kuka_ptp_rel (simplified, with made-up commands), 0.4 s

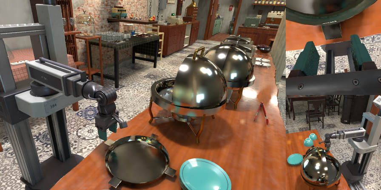R joints 4 32 25 0 -90 -4, 504 -31 856, 0 0 -100, 0 -100 0, 56. Torso joints 569. Camera 955 -533 1375, -44 78 -44, 86 51 5

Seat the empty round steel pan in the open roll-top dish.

SET_torso({t1 -17.7})
